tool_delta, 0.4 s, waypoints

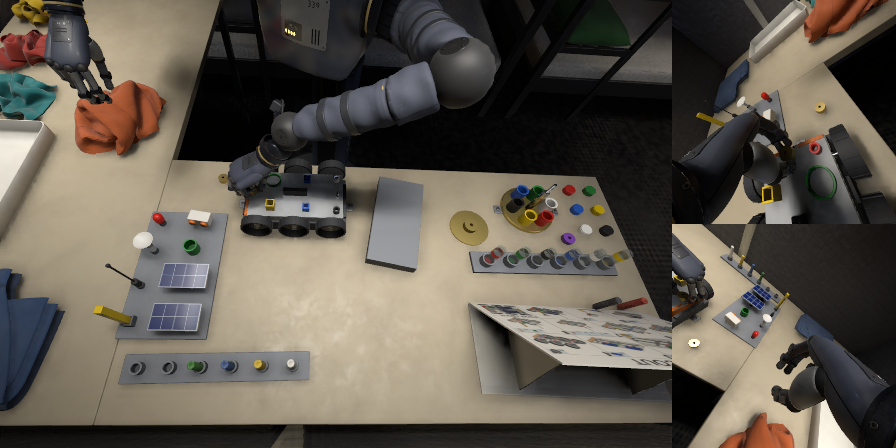R -460 501 563, 1 100 0, 1 0 -100, 25, tips 15 27 124, 24 67 125, 6 67 125, -10 40 66, -21 39 59. L -163 664 437, 0 100 0, 98 0 18, 19, tips 15 -30 124, 23 -64 125, 6 -63 125, -10 -43 56, -22 -41 51. Base. Camera 744, 6 89 46, 100 -6 0

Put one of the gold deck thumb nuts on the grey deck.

R500500500500500500499t500500500i500499500m500500500r500500500l500500500 L501500500500500500498t500500501i500499500m500499500r500500500l501501501 B500500500
